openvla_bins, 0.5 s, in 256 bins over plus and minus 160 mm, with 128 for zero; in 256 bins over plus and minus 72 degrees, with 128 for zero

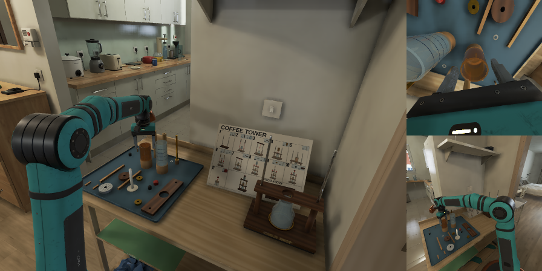R -297 54 1108, -4 90 44, -99 4 -17, 74. Base. Camera 676, 4 -90 -44

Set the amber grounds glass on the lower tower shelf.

128 125 127 128 128 128 109 128 128 128
